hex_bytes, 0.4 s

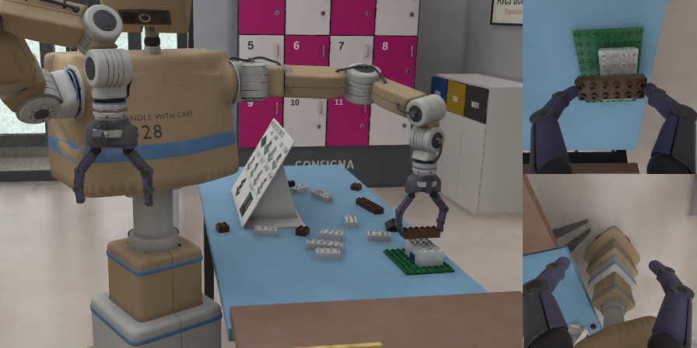R -265 333 1130, 0 100 0, -100 0 10, 110, tips 0 -63 146, 0 63 146. L 416 535 1571, 1 100 0, 98 -1 18, 88, tips 0 54 146, 0 -51 147. Base. Camera 629, 0 24 97, 100 -1 0

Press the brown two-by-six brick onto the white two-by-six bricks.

8047FF80280080080021A8008008008008008007F77E18DA8178157FC6A3800800800800800800800800800
